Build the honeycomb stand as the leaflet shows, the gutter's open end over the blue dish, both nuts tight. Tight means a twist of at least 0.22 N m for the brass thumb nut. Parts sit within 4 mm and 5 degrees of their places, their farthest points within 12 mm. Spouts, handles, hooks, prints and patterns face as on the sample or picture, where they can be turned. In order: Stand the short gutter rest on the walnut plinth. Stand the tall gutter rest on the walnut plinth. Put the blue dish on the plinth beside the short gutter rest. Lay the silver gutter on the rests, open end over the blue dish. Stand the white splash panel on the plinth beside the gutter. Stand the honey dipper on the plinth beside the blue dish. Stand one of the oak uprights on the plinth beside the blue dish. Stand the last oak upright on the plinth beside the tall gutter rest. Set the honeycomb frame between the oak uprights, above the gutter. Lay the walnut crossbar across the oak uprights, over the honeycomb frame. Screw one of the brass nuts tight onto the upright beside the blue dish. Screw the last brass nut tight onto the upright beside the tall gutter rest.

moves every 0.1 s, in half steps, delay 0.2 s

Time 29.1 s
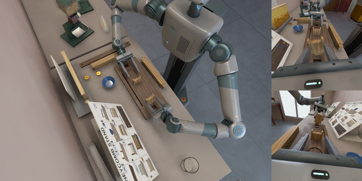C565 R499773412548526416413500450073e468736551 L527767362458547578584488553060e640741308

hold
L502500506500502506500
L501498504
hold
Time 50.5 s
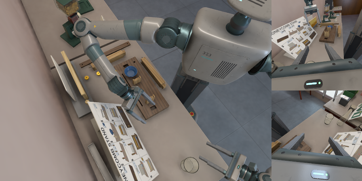C565 R521731324564570469456500410111e437668419 L588730275426540554559501580073e711702282

R499498504
hold
hold
hold
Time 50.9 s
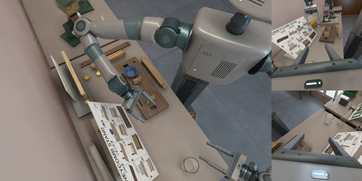C565 R521731325564570468455500410111e437668419 L588730276426540554559501580073e711702282

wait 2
R501498502
R500498500
R501498496502502499500
R499498492
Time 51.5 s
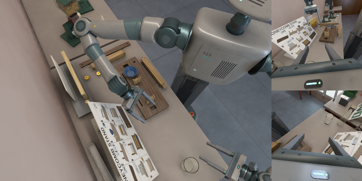C565 R521731325564570469455500410111e437668419 L588730276426540554559501580073e711702282

R500498489504502499500e498510484
R500498487504502499500e498508482
R499498485504504501500e496506478
R496498482504504501500e498510477
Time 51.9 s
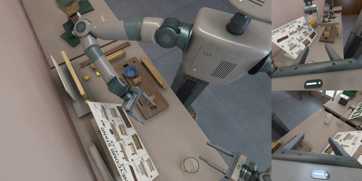C565 R520731323564571469455502411111e437669418 L588730276426540554559501580073e711702282

R497498480506504500500e497512473
R496496478506504500500e498514471
R498494475508504499500e496512465
R496494472508504499500e496510463
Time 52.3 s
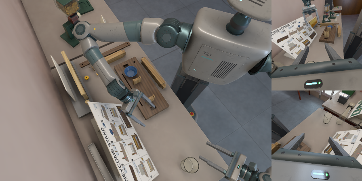C565 R520731320563571470453505412111e436671413 L588730276426540554559501580073e711702282

R496494470509504501500e494508460
R495492468509504501500e495506455
R495490468510504503500e495504451
R494488466510504503500e495500449
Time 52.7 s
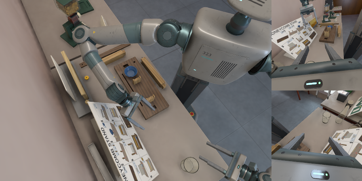C565 R519730315563573472451509413111e435672407 L588730276426540554559501580073e711702282

R494486464510504503500e495496444
R493486462510504505500e495494443
R490484461513504506500e493488439
R490482461513504506500e494484436
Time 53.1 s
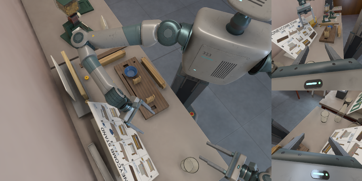C565 R518728309561575475449513415111e434671399 L588730276426540554559501580073e711702282

R489480462512506509500e496478436
R489476462512506509500e497476437
R484474461512506511500e497470437
R482472462513506512500e498460433
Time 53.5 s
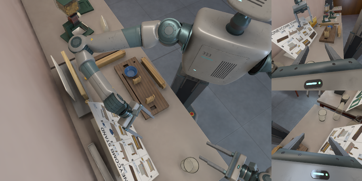C565 R516726302557579479446517418111e433668390 L588730276426540554559501580073e712702282

R478470461512506515500e498454435
R476468462512508515500e500452439
R474464463510508516500e501446442
R471462466510508518500e502440444
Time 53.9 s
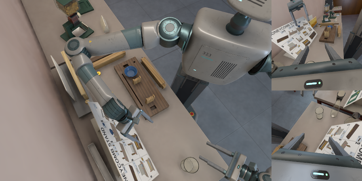C565 R513722296552584482443519420111e433664382 L588730276426540554559501580073e712702282

R469460466510510518500e504436446
R466458470511510519500e505436449
R466456470509512520500e507434453
R463454473507512521500e511434458
